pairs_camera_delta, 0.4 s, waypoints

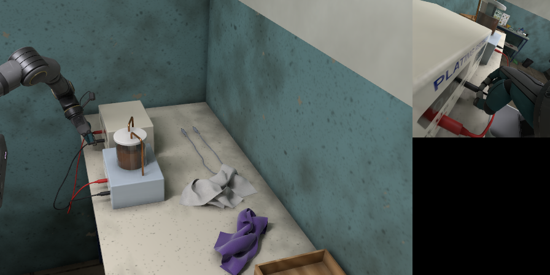R -389 22 1558, 35 75 56, 28 49 -82, 0, tips 13 31 90, 16 45 92, 6 37 53. Base. Camera 836, 4 -87 -50

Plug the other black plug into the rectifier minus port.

position x=-1 y=+1 z=-1 rotation rx=+0.0 ry=+0.0 rz=-0.1 thumb thumb_x=+2 thumb_y=+0 thumb_z=-1 index index_x=+0 index_y=+1 index_z=-2 middle middle_x=+0 middle_y=-1 middle_z=+4 | base forward=+0 left=+0 turn_left=+0.0
